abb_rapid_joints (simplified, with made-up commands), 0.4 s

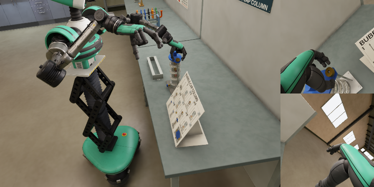R joints 75 70 -40 105 47 -75 29, 552 -405 1399, 47 -25 -85, 86 -8 50, 96, tips 15 -10 123, 24 103 125, 6 103 125, -10 40 66, -22 39 59. L joints 76 39 -79 90 45 -75 66, 591 163 1079, 0 1 -100, -98 -21 0, 44, tips 15 -17 124, 24 -76 125, 6 -76 125, -10 -40 66, -22 -39 59. Torso joints 406. Base. Camera 765 -1127 1740, -28 76 -58, 96 27 -11
T_ROB_R: MoveAbsJ [75.0,69.9,-39.7,105.2,47.4,-74.5,29.0], v10, fine, tool0;
T_ROB_R: g_MoveTo 96.0;
T_ROB_R: Set_thumb [15.3,-9.5,123.5];
T_ROB_R: Set_index [23.7,103.5,125.0];
T_ROB_R: Set_middle [6.1,103.4,125.1];
T_ROB_R: Set_ring [-9.8,40.2,65.7];
T_ROB_R: Set_little [-21.7,38.9,59.5];
T_ROB_L: MoveAbsJ [75.6,39.4,-79.3,90.0,44.8,-74.5,66.0], v10, fine, tool0;
T_ROB_L: g_MoveTo 44.2;
T_ROB_L: Set_thumb [15.1,-17.2,124.0];
T_ROB_L: Set_index [24.1,-76.5,125.4];
T_ROB_L: Set_middle [6.2,-76.3,125.3];
T_ROB_L: Set_ring [-9.8,-40.1,65.9];
T_ROB_L: Set_little [-21.5,-39.0,59.4];
Set_torso [405.6];
Set_base [0.0,0.0,0.0];

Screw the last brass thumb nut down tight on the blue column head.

T_ROB_R: Set_thumb [15.4,-9.5,123.8];
T_ROB_R: Set_index [23.7,103.4,125.0];
T_ROB_R: Set_middle [6.0,103.3,125.1];
T_ROB_R: Set_ring [-9.9,40.2,65.8];
T_ROB_R: Set_little [-21.4,38.9,59.5];
T_ROB_L: MoveAbsJ [75.4,39.5,-79.3,90.5,44.5,-74.9,66.8], v10, fine, tool0;
T_ROB_L: g_MoveTo 8.5;
T_ROB_L: Set_thumb [15.1,-30.1,124.1];
T_ROB_L: Set_index [24.1,-61.1,125.6];
T_ROB_L: Set_middle [6.2,-62.1,125.4];
T_ROB_L: Set_ring [-9.8,-40.0,65.7];
T_ROB_L: Set_little [-21.3,-39.1,58.7];
Set_base [-0.1,0.1,0.0];
